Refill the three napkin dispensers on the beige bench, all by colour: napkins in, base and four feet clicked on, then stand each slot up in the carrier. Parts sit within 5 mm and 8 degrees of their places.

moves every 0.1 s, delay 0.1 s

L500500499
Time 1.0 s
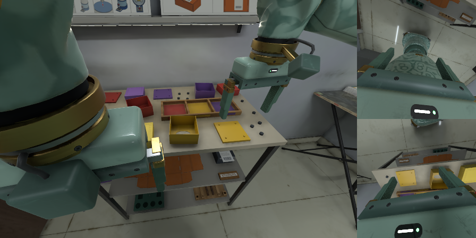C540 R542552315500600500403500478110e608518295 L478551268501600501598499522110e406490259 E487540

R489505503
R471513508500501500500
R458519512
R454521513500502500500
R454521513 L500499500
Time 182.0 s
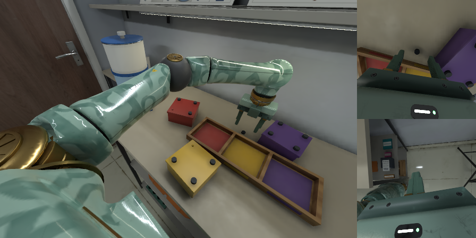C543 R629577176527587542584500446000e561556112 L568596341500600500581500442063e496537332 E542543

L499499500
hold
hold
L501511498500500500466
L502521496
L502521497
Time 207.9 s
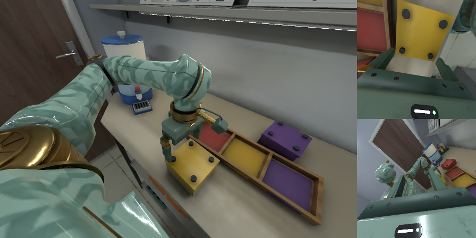C543 R583505244426500567558550564062e607535144 L503585308500600500429500430110e443541345 E542543

L500512499
L500508500
L500504500
hold
hold
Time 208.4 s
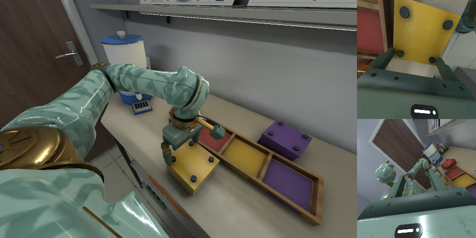C543 R583505244426500567558550564062e607535144 L503589308500600500429500430110e443546345 E542543

L500500499500500500482
hold
hold
L499500500
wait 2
L499500500499500500506
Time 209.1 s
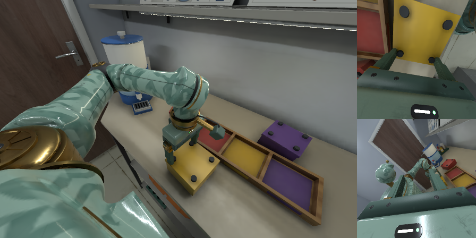C543 R583505244426500567558550564062e607535144 L503589308500600500429500430096e443546345 E542543

hold
hold
hold
hold
L500489499500500500490
L501479498499499500500
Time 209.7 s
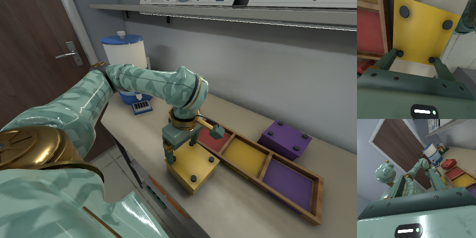C543 R583505244426500567558550564062e607535144 L503589308500600500429500430096e442546345 E542543

L510474492494497496500
L519475485488496492500
L524475482485495490500
L525475481484495490500
L525475481484495490500
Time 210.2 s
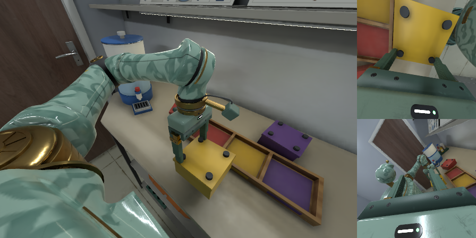C543 R583505244426500567558550564062e607535144 L511577302511598484433495426096e444542345 E542543

L524474481484494490500
L524474481484494490500
L524474481484495490500
L525474481484495490500
L525473482483494490500
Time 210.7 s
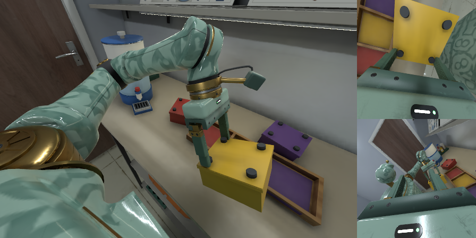C543 R583505244426500567558550564062e607535144 L523564293529587459438485423096e448544346 E542543

L524472482483494490500e511514499
L524472482484495490500
L524473482484495490500
L524473482484494490500
L524472483484494489500
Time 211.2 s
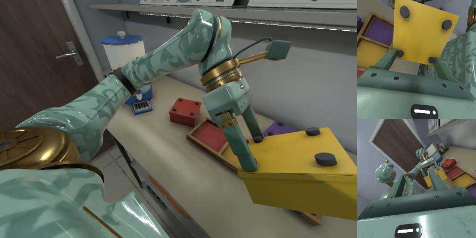C543 R583505244426500567558550564062e607535144 L536550284547566441442472423096e455550345 E542543

L523472483484495489500
L523471483484495490500
L523471483483494490500
L523471483483494490500
L522471484484495489500
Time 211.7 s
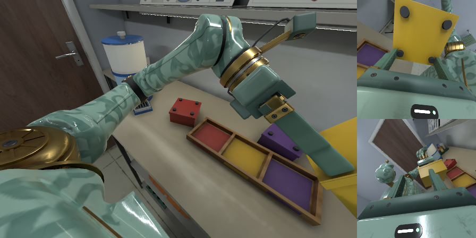C543 R583505244426500567558550564062e607535144 L549536275562538432444461427096e464556344 E542543

L522471484484495489500
L522472484484495490500
L522471484484495490500
L520473486485495490500
L512482491490497493500
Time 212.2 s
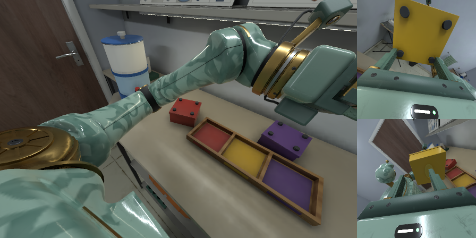C543 R583505244426500567558550564062e607535144 L561521267573507432443451434096e475562340 E542543

hold
hold
hold
hold
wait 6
R489501505501502500500
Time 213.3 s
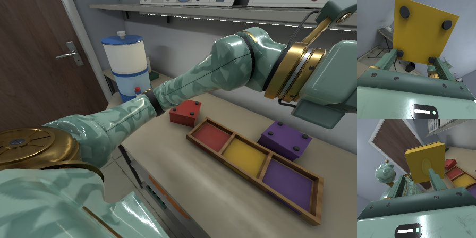C543 R583505244426500567558550564062e607535144 L563519266574500433442450436096e479564338 E542543

R479502512502503501500
R474503515502504502500 L499499499
R476503515502504502500
R480502514
R484500513
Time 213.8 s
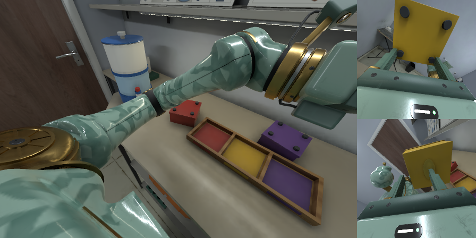C543 R574507250429496571560550563062e608535144 L563519266574500433442450436096e479564338 E542543

R491499508
hold
R499500499
R499500499500500500475
hold
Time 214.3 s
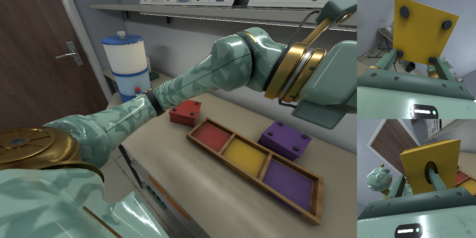C543 R570507253430496571560549562062e609533146 L563519266574500433442450436096e479564338 E542543

hold
hold
hold
R499499500500500500492
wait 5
L500499500500500500515
hold
hold
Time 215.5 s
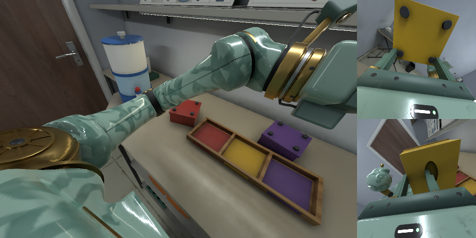C543 R570507253430496571560550562042e609533146 L563519266574500433442450436104e479564338 E542543

R500499499 L499500499
hold
hold
hold
R504499495 L488499512
R507501492500499499500 L477500524501499501500
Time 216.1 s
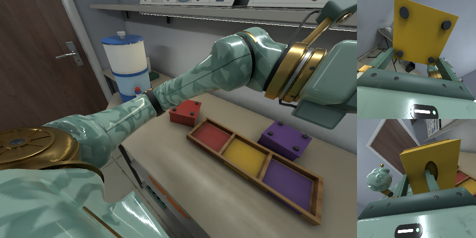C543 R570507253430496571560550562042e609533146 L563519266574500433442450436110e479564338 E542543

R503510500497498493500 L472510530505499506500
R497519512494496487500e506485516 L473521530510500511500
R494524519492495484500 L473528530513501514500
R494525519492495483500 L472529531514501515500
R494525518491495483500 L471529530515500515500
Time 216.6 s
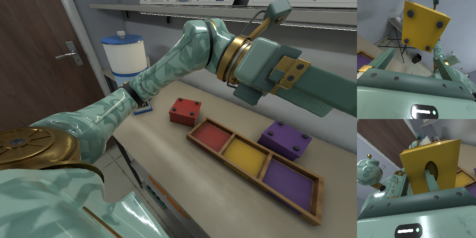C543 R571515257427516566565544562042e610529150 L549527281573521435450451429110e460561343 E542543

R494524517491495484500 L471529531515500516500
R495524518492496484500 L472529532514500516500
R495524518492496483500 L472528532514500516500
R495524517491495483500e501476529 L471528532514501516500
R496524517491495484500e498474531 L470528532514501516500
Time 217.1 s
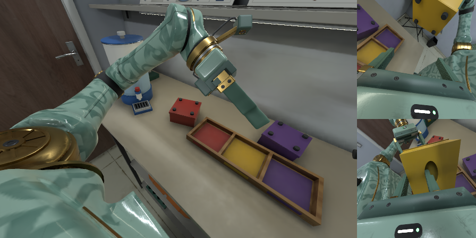C543 R568528266431548554571534561042e614519164 L534542297563554444463458417110e443552345 E542543

R496524517492495484500 L470528533515500515500
R496523517492495483500 L470528533515500515500
R496522517492495483500 L469527533514500516500
R497523517491495484500 L469526533514500516500
R498523517492495484500 L469526533515500516500
